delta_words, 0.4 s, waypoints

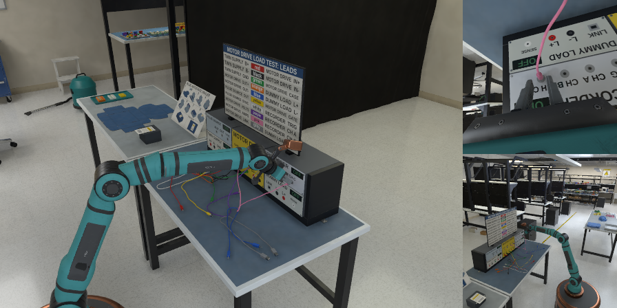R 219 866 1440, 60 71 37, -53 0 85, 27. Camera 1070, -1 46 89, 100 2 0

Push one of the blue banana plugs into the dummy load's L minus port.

R left 72 up 13 near 63 tipnear 1 cw 12 tipleft 2 close 1
